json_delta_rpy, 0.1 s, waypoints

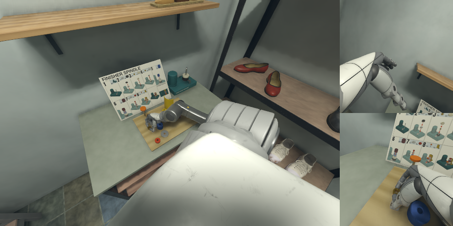R 458 -310 13, 11 45 -88, 97 -24 0, 7, tips 17 33 122, 18 67 124, 7 47 75, -11 44 67. L 505 107 561, 48 -77 -43, -88 -42 -23, 104, tips 9 10 133, 25 -112 135, 6 -113 135, -11 -113 131. Base. Head -53 50. Camera 100 -62 672, 38 -51 -77, -80 -60 0

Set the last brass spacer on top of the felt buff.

{"right": {"position": {"x": -0.3, "y": -0.4, "z": 0.0}, "grip": 0.00, "thumb": {"thumb_x": 0.0, "thumb_y": 6.0, "thumb_z": -1.0}, "index": {"index_x": 1.0, "index_y": -6.0, "index_z": -2.0}, "middle": {"middle_x": 0.0, "middle_y": 0.0, "middle_z": -3.0}, "ring": {"ring_x": 0.0, "ring_y": 0.0, "ring_z": -3.0}}, "left": {"position": {"x": -0.4, "y": -0.6, "z": 0.2}, "rotation": {"roll": 0.0, "pitch": -0.1, "yaw": 0.0}}, "base": {"forward": 0.1, "left": -0.1, "turn_left": 0.0}, "head": {"pan": 0.6, "tilt": -0.5}}
